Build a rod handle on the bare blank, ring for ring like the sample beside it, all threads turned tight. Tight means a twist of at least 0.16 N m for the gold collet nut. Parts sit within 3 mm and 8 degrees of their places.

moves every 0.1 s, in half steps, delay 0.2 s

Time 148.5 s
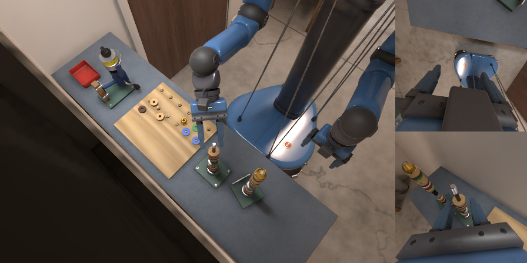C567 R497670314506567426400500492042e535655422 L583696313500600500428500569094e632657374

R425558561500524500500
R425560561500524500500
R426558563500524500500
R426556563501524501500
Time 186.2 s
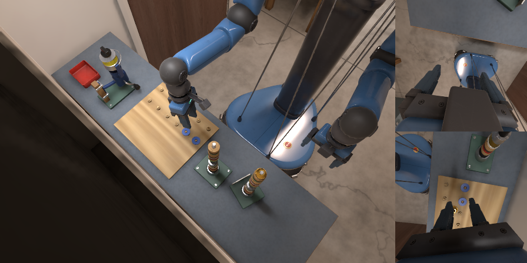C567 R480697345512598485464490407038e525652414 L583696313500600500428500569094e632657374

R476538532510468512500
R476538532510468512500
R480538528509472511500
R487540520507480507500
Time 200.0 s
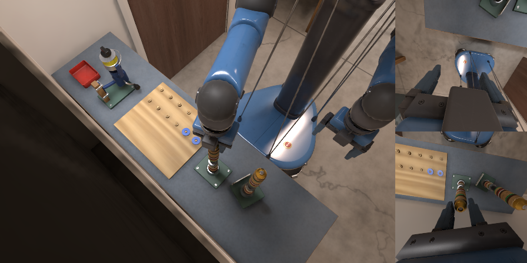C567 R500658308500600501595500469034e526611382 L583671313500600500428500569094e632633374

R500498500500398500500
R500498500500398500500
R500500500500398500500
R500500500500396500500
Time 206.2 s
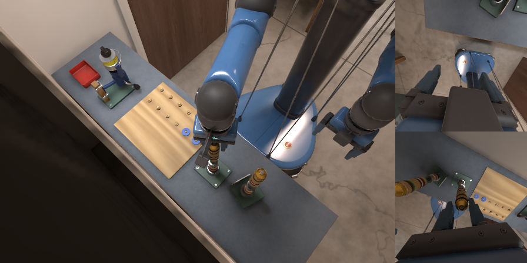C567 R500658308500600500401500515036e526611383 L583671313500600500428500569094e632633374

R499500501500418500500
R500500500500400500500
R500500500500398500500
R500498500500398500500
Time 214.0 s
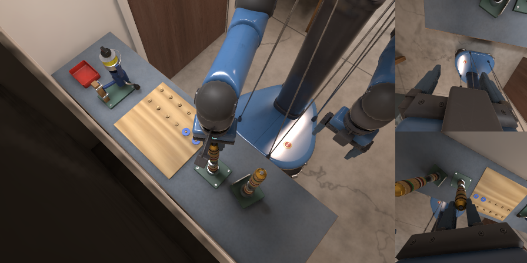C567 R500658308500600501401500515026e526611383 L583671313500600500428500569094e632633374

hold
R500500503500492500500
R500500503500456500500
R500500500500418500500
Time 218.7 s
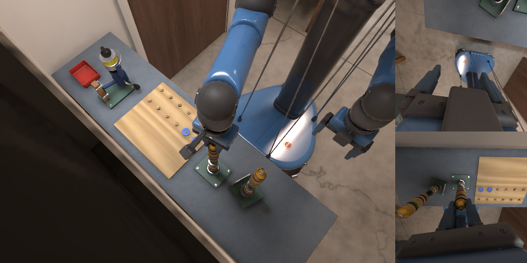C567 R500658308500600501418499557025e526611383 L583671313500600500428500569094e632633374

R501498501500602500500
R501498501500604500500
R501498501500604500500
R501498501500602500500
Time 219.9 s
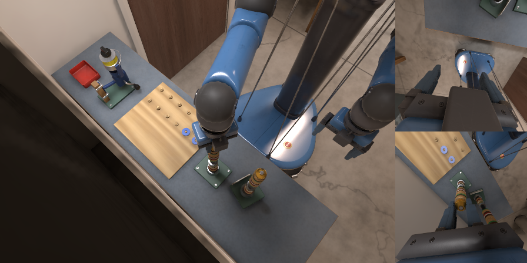C567 R500658308500600500598500522025e526611383 L583671313500600500428500569094e632633374

R503498503500602500500
R503498503500604500500
R503498503500604500500
R503498503500602500500
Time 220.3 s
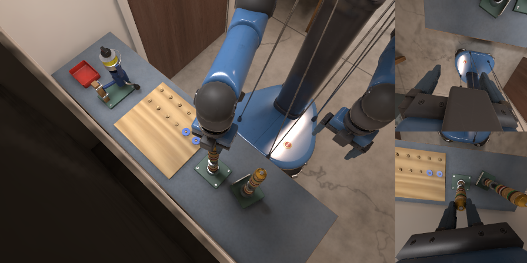C567 R500658308500600500585500447025e526611383 L583671313500600500428500569094e632633374

R503498503500602500500
R503498503500602500500
R503498503500604500500
R503498503500604500500
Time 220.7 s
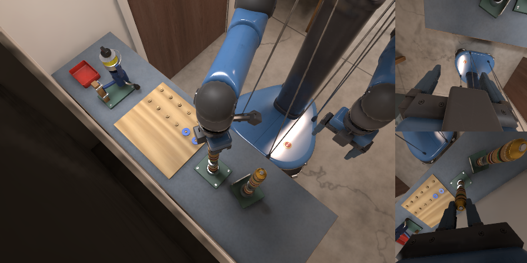C567 R500659308500600500522500402025e526611383 L583671313500600500428500569094e632633374

R504498501500602500500
R504498501500602500500
R504498501500602500500
R504498501500604500500
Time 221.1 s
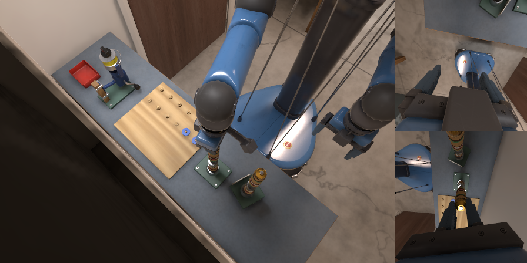C567 R500659308500600500447500415025e526612383 L583671313500600500428500569094e632633374

R503498500500604500500
R503498500500602500500
R503498500500596500500
R503498500500560500500
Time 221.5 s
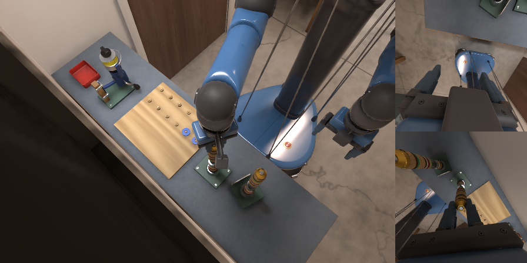C567 R500659308500600500402500478025e526612383 L583671313500600500428500569094e632633374

R503498500500520500500
hold
hold
R503498500500500500510
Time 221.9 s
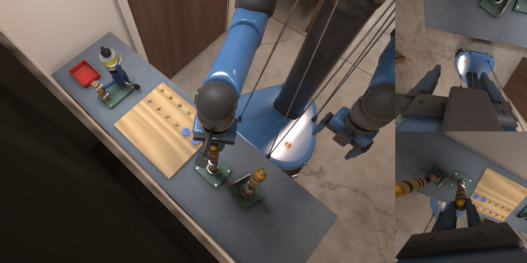C567 R500659308500600500401500515025e526612383 L583671313500600500428500569094e632633374

R503498500500498500509
R503498500500498500500
hold
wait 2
R499500501500476500500
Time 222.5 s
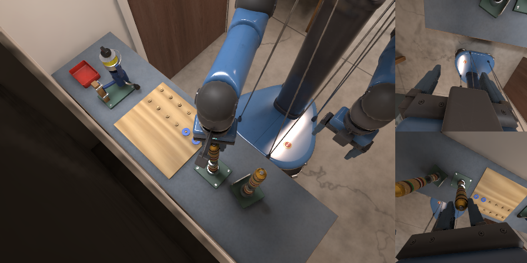C567 R500659308500600500401500515034e527612383 L583671313500600500428500569094e632633374

R499500501500434500500
R500500500500404500500
R500500500500396500500
R500500500500396500500
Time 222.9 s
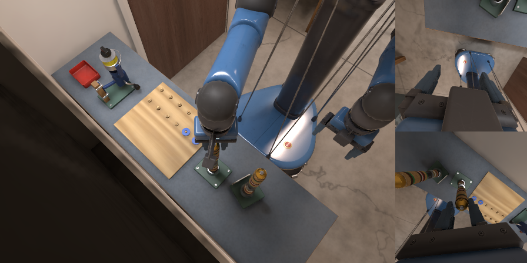C567 R500659308500600500400500491034e527612383 L583671313500600500428500569094e632633374

R500500500501396499500
R500500500501396499500
R500498500500396500500
R500498500500394500500
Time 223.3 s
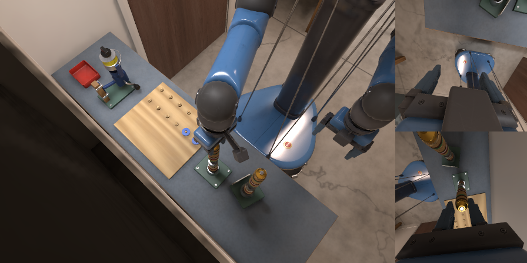C567 R500659308500600500437500423034e526611383 L583671313500600500428500569094e632633374

R501500501500394500500
R501500501500396500500
R500500500500396500500
R500498500500396500500
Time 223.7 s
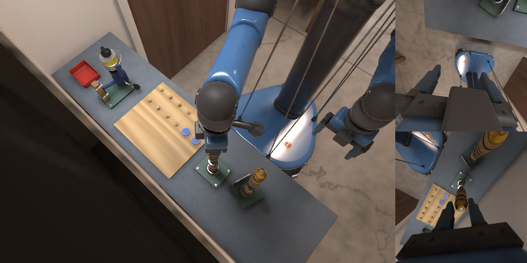C567 R500659308500600500512500401034e527611383 L583671313500600500428500569094e632633374

R500498500500396500500
R500500500501396499500
R500500500501394499500
R499500501500394500500
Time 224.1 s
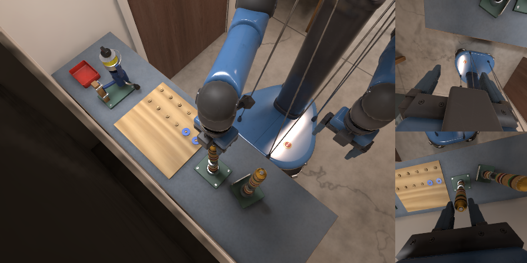C567 R500658308500600500579500439034e527612383 L583671313500600500428500569094e632633374

R499500501500396500500
R500498500500396500500
R500498500500396500500
R501500501500396500500
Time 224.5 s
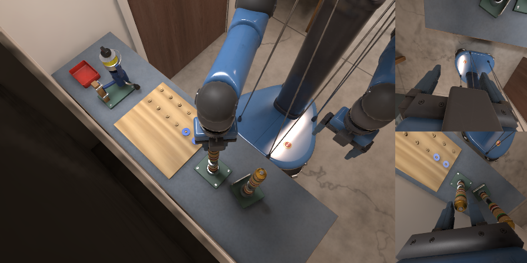C567 R500659308500600500599500514034e526611383 L583671313500600500428500569094e632633374

R501500501500396500500
R500500500500394500500
R500500500500394500500
R500498500500396500500
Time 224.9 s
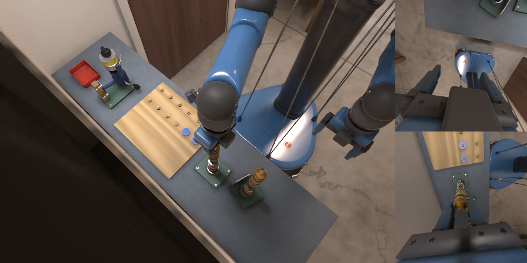C567 R500659308500600500559500581034e527612383 L583671313500600500428500569094e632633374

R500498500500396500500
R500500500500396500500
R500500500500396500500
R500500500500418500500
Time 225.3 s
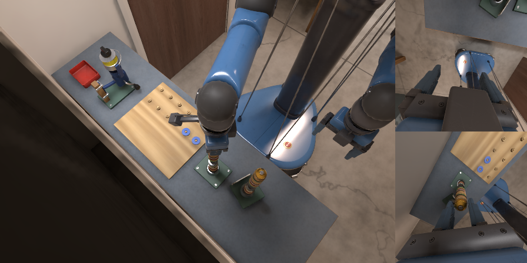C567 R500659308500600500483500599034e526611383 L583671313500600500428500569094e632633374

R500500500500462500500
hold
R500498500500500500500
hold
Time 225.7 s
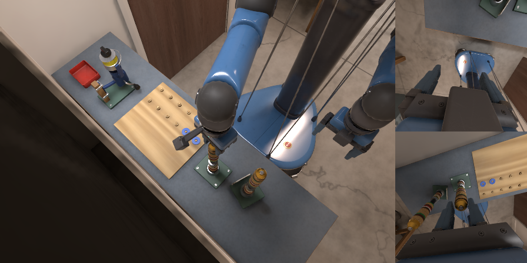C567 R500659308500600500433500574034e527611383 L583671313500600500428500569094e632633374

R501498501500500500479
hold
R500500500
hold
hold
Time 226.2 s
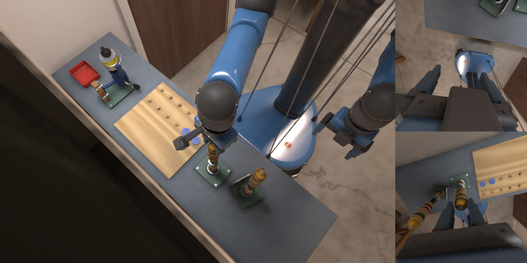C567 R500658308500600500433500574029e527612383 L583671313500600500428500569094e632633374

hold
R500500500500524500500
R500500500500566500500
R500500500500594500500
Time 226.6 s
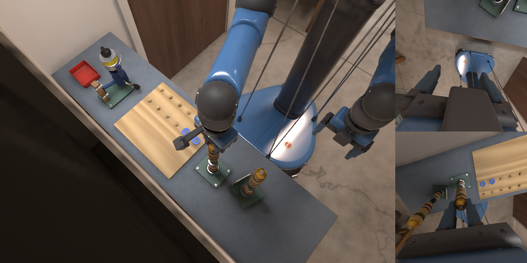C567 R500658308500600500435500576026e527611383 L583671313500600500428500569094e632633374

R500500500500602500500
R500500500500602500500
R499500501500604500500
R499500501500604500500
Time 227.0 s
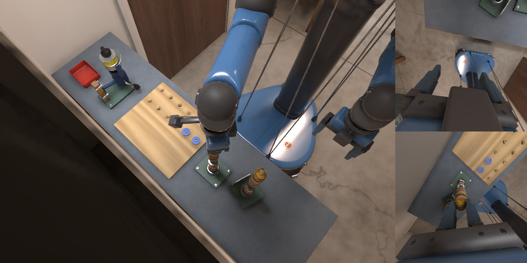C567 R500658308500600500498500600026e526611383 L583671313500600500428500569094e632633374

R500500503500604500500
R500500503500604500500
R500500503500604500500
R500500503500604500500
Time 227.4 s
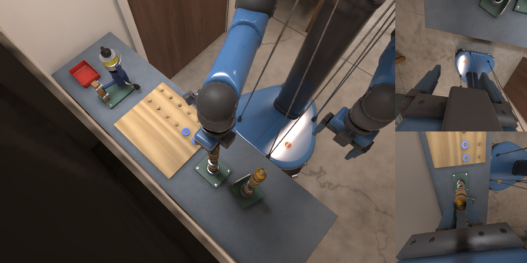C567 R500659308500600500570500571026e526611383 L583671313500600500428500569094e632633374

R502500504501604501500
R502500504501604501500
R502500504501604501500
R503500506501602501500
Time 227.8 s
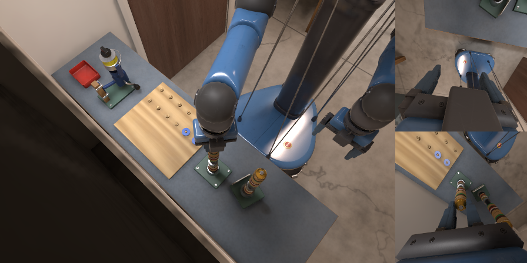C567 R500659308500600500600500500026e526611382 L583671313500600500428500569094e632633374

R503500506500602500500
R503500506500604500500
R504500504503604500500
R504500504501604499500
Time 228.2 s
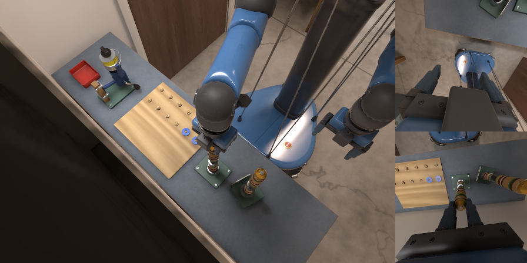C567 R500659308500600500571500429026e526611383 L583671313500600500428500569094e632633374

R504500504500604500500
R506500503500604500500
R506500503500602500500
R506500503501602499500
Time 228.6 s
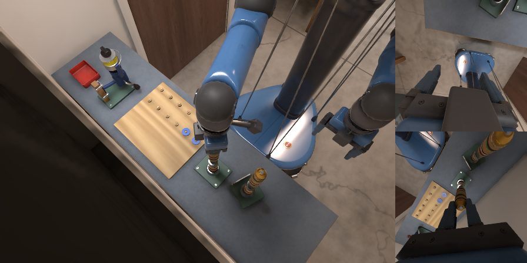C567 R499659308500600500499500400026e526611383 L583671313500600500428500569094e632633374

R504500501500604500500
R504500501500604500500
R506500500500604500500
R503500500500582500500
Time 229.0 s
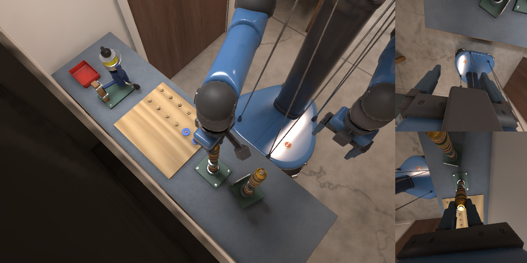C567 R500659308499600500429500430026e526611383 L583671313500600500428500569094e632633374

R501500501500540500500
hold
hold
R503500503500504500525
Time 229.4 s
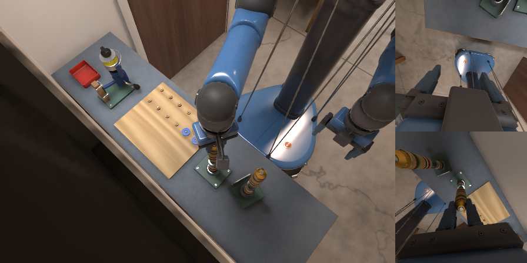C567 R500659308500600500405500468025e526611383 L583671313500600500428500569094e632633374

hold
R503500503501502499500
hold
hold
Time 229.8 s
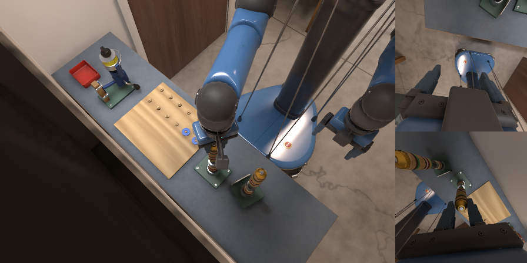C567 R500659308500600500405500469038e527612383 L583671313500600500428500569094e632633374

hold
R500496500
R499476501
R493456507496500502500
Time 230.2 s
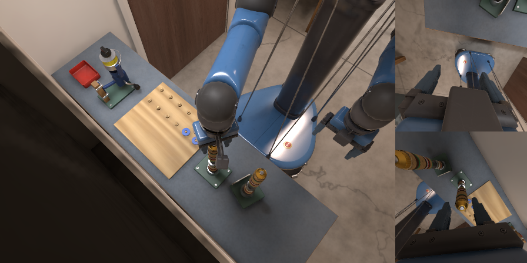C567 R500659308500600501405500470050e526611383 L583671313500600500428500569094e632633374

R474458531487500505500
R454472559480500507500
R445480572476500508500
R445482569476500508500
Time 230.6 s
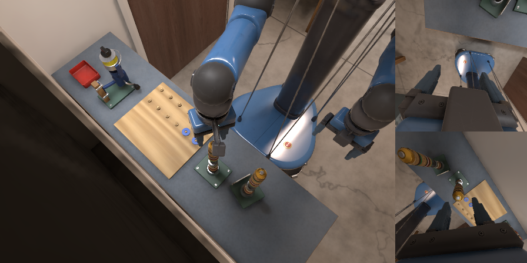C567 R496651313498600494405496470050e526614386 L583671313500600500428500569094e632633374

R456486554480500507500
R469492537486500506500
R485496516
hold
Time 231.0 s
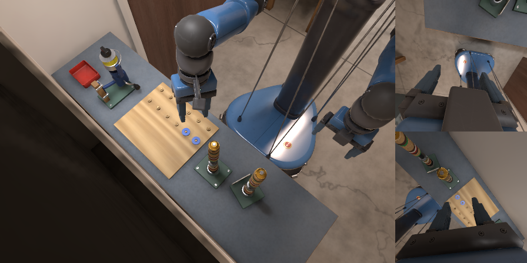C567 R486647326492597477405486471050e526623402 L583671314500600500428500569094e632633374

R501500499500500500500
hold
hold
hold
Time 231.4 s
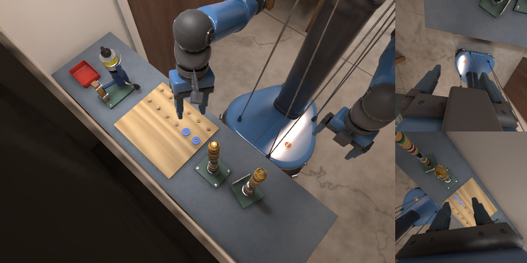C567 R485647327491597476405484472050e526624404 L583671313500600500428500569094e632633374

hold
hold
R500500500
hold
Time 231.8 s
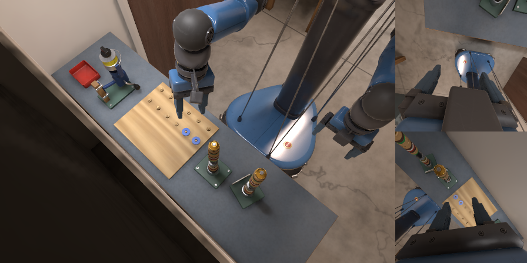C567 R485647327491597476405484472050e526624404 L583671313500600500428500569094e632633374

hold
hold
hold
hold
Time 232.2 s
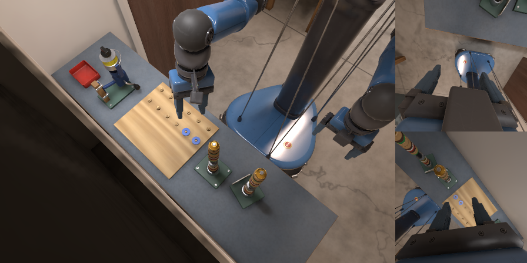C567 R485647327491597476405484472050e526624404 L583671313500600500428500569094e632633374

hold
hold
hold
hold
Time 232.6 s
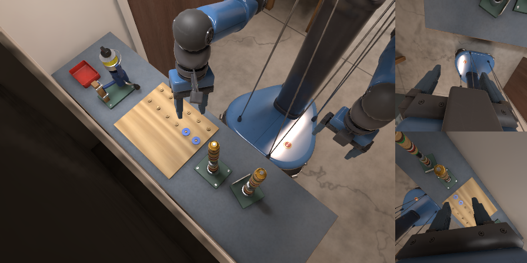C567 R485647327491597476405484472050e526624404 L583671313500600500428500569094e632633374

done
